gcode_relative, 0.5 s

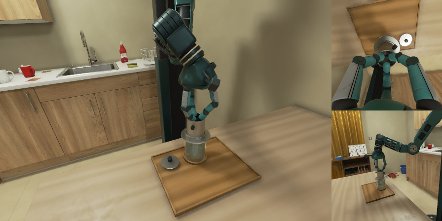R 499 -152 170, 0 0 -100, -57 -82 0, 14, tips 0 -16 152, 12 7 152, -14 8 151. Base. Camera 861 -341 393, -86 23 -45, 29 96 -6

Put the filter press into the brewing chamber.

G91 G1 X0.3 Y-10.3 Z28.1 A-1.0 B-1.7 C2.0 S39.4
M100 (thumb) 0.0 -8.4 0.3
M100 (index) 8.0 4.3 0.2
M100 (middle) -5.9 4.0 0.2
